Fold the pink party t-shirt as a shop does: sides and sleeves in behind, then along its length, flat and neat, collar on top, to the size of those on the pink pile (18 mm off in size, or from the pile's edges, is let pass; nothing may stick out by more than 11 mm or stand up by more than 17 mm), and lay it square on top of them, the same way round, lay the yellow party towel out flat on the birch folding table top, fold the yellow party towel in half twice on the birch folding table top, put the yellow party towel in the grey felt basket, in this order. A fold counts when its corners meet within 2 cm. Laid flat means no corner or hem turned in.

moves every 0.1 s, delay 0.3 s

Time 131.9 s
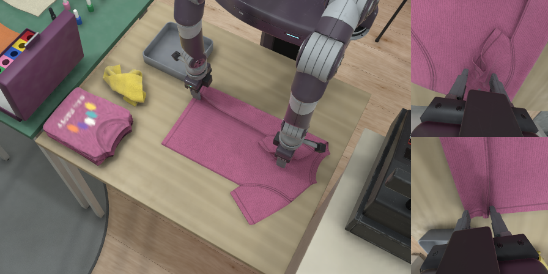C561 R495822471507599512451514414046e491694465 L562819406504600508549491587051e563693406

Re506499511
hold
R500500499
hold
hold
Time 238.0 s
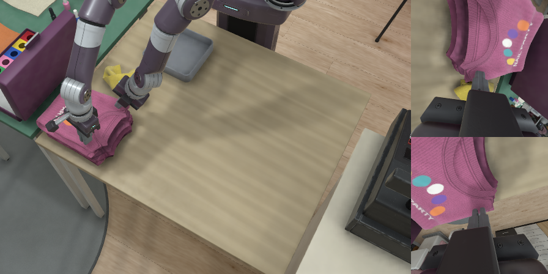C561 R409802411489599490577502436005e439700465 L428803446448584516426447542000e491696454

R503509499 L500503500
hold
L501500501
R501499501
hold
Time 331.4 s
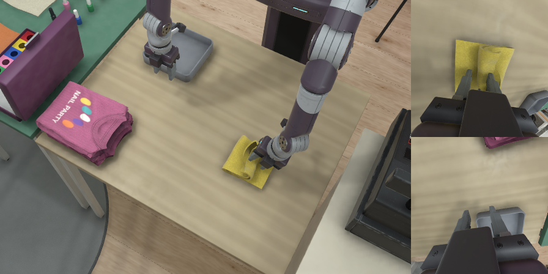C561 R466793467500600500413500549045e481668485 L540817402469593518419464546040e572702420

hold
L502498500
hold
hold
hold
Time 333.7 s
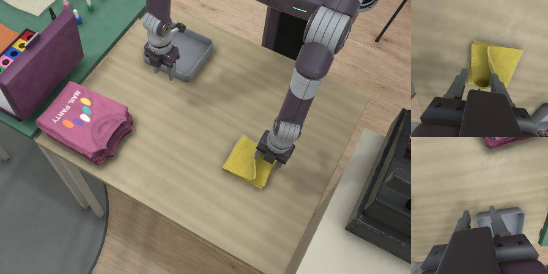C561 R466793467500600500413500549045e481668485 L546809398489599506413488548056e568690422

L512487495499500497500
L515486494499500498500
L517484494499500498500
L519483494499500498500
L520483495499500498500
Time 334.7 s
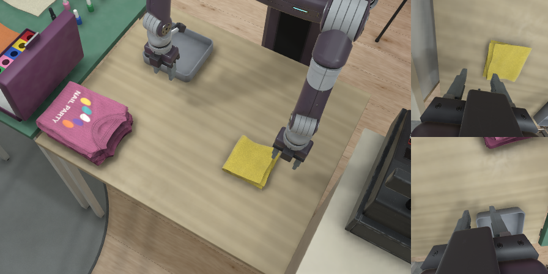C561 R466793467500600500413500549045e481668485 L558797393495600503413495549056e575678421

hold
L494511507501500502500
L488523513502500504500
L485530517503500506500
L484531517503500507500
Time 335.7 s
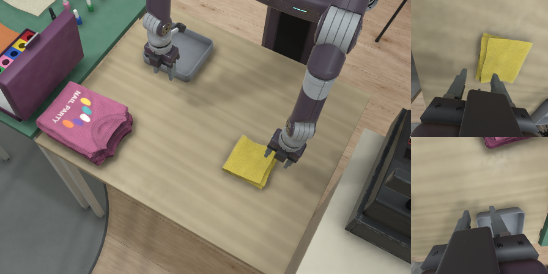C561 R466793467500600500413500549045e481668485 L553810400486599509414484549056e573690421

L498511503501500502504
L499506502
L500504501
hold
hold
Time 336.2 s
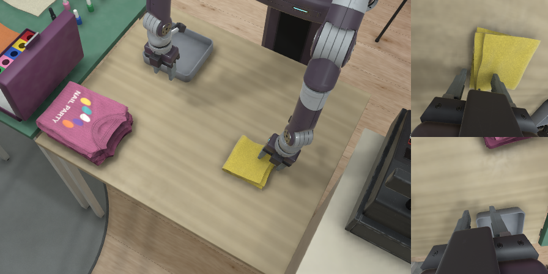C561 R466793467500600500413500549045e481668485 L550821404479597512416476548060e574701421

hold
L501499500499499501496
L501499500499499502491
L501499500
L501499500501500501495
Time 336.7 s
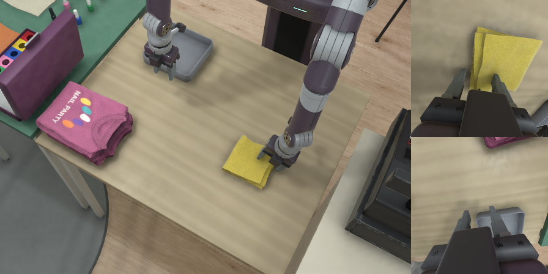C561 R466793467500600500413500549045e481668485 L550822404479597513416475548060e574702421

L501499500501500501500
L501499500501500502500
L501499500
hold
hold
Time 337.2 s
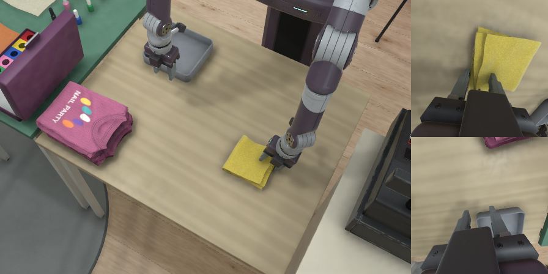C561 R466793467500600500413500549045e481668485 L550822403476596513416473547047e575703421

hold
L501500501
L501500501501500500496
L501500500
L501500499501500501495
L502500499501500502500
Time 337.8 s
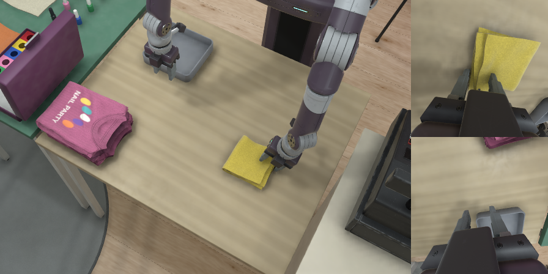C561 R466793467500600500413500549045e481668485 L550822403475596513417472547045e576703420

L502499500501500502500
hold
L501499501500500501500
hold
hold
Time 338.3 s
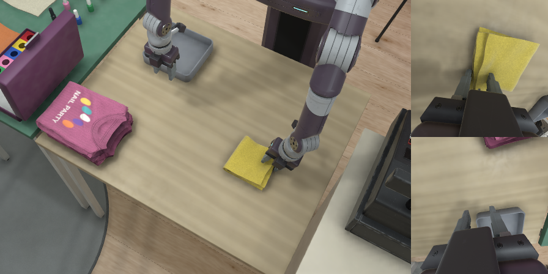C561 R466793467500600500413500549045e481668485 L550822402473595515417469547038e577704420

R502499500 L501498500
R503499498 L501497500
R505499496 L501495501500500499500
R507500494499501500500 L501494501
R510500491499501499500 L501492500
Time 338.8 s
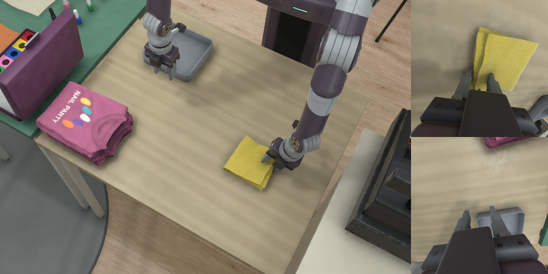C561 R467793467500600500413500549045e481668485 L551822402472595515417468547038e578704420

R513500488499500498500 L502490500499500499500
R520500481498500497500 L504486500499500498500
R527501474498500497500 L505482500499500497500
R533503468497500496500 L507478499498500497500
R537504463497500496500 L510477498498500497500
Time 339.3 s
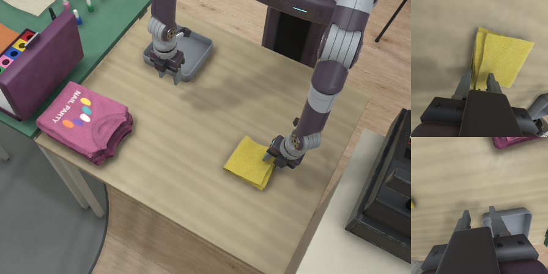C561 R472793462502600499413502549045e483669482 L551818402474595515417470547038e577701420

R538504462497500496500 L511477498499500497500
R537504463497500496500 L512479498499500497500
R535505466497500495500 L513481497
R533506467497500495500 L515482496499500498500
R532506468497499495500 L516483496499500498500
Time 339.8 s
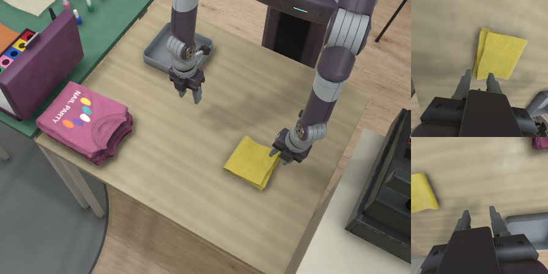C561 R489796445508600496414509549045e494672473 L555807401479597512415476547038e578689420

R530506469497499496500 L517485496499501498500
R529507470497500496500 L518486495
R527507473497500496500 L519487494500500498500
R524507475497500497500 L518489495500500498500
R522506477497500497505 L517490496499500498500
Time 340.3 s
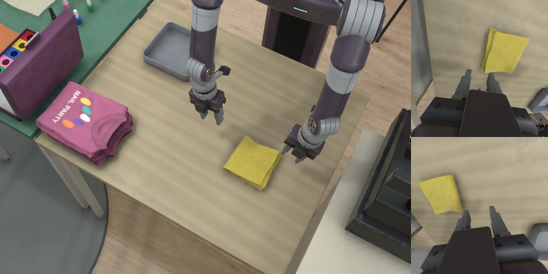C561 R506800428515599492414517548045e504680466 L564799398482598510415479548038e583680421

R520506480498500497500 L516491496499500498500
R517505483498500497500 L514492496
R510503490 L508495498
hold
hold
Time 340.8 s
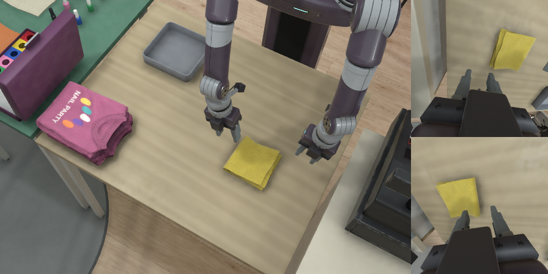C561 R518804416520597490415522548050e511688461 L573794395484598509414482548038e589675420

hold
hold
R500499501
hold
hold
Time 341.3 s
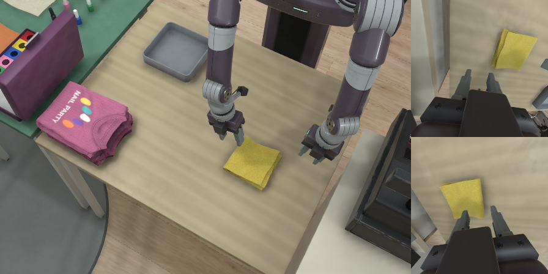C561 R519804414521597488415524548050e512690461 L574793395485598509414482548038e590674420

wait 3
R498499502 L499498502
hold
R498499502
hold
hold
R503508500499501499500
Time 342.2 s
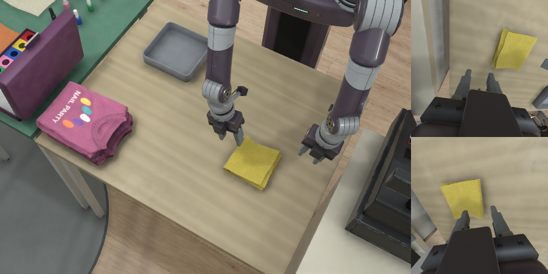C561 R519804414521597488415524548050e512690461 L574793395485598509414482548038e590674420

R506518499498502498500
R508525499498503497500
R507525499497503496490
R506523499497503497500
R504521499498502498500
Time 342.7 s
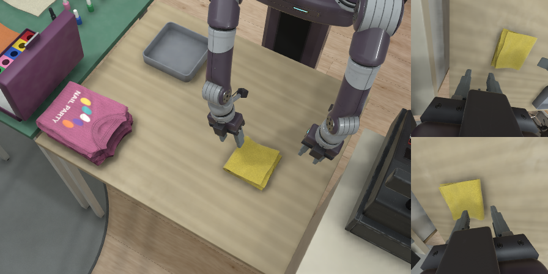C561 R520808413522597487416525549050e512694460 L574793395485598509414482548038e590674420

R502517500
R501512501499501499500
R500506501
hold
hold
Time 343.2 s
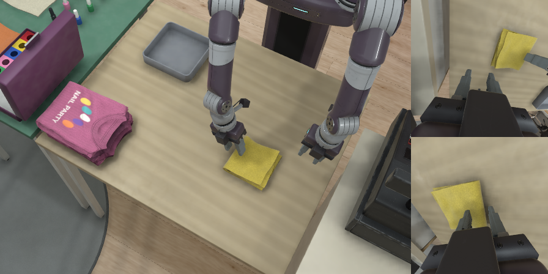C561 R523820413525595484419530551040e513706460 L574793395485598509414482548038e590674420

R500499501
hold
R500500501
R500502501
R500503501
R500502501
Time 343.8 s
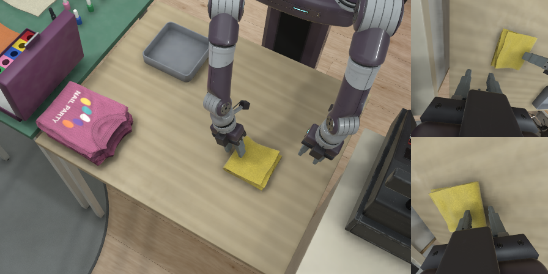C561 R523822412526595483420531552040e513708461 L574793395485598509414482548038e590674420

R499501501
R499502502
R500503502
R500503501
R500502501
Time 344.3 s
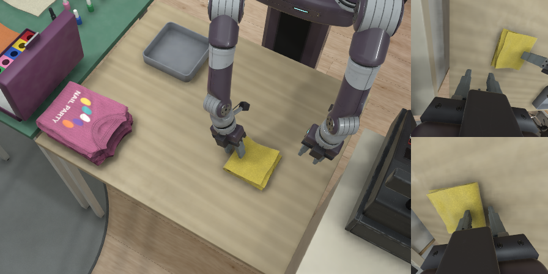C561 R523823412526595483420531552040e513710461 L574793395485598509414482548038e590674420

R500502501
hold
R500499501
hold
hold
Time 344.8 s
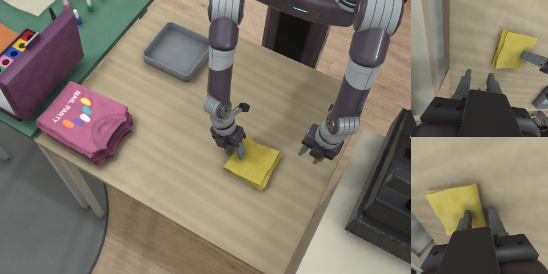C561 R523825412526595483420531552040e513711461 L574793395485598509414482548038e590674420

hold
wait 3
R501499501500499499495
R502499500499499497500
R502499499497500496495
R502499500496500496500
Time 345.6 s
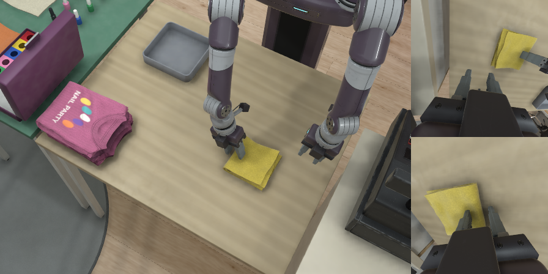C561 R523825412526595483420531552040e513711461 L574793395485598509414482548038e590674420

R502499500496500495495
R502499499496500494500
R502499499496500493495
R502498499495500492500
R502498498494500491494
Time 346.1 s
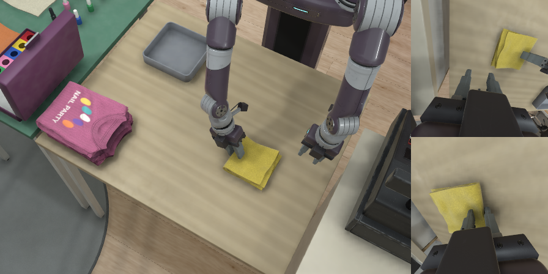C561 R524825412532592479422538549025e511713462 L574793395485598509414482548038e590674420

R502498499494500492500
R502498500495500493492
R502498500497500495492
R502500501498500497495
R501500501499500499495
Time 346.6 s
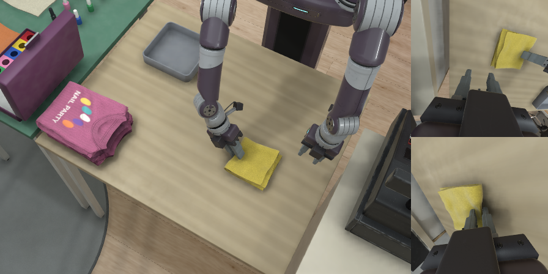C561 R525824411544585472428552546016e508717466 L574793395485598509414482548038e590674420

hold
hold
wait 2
R500490503
R499480504501500500500
R498474506502500500500
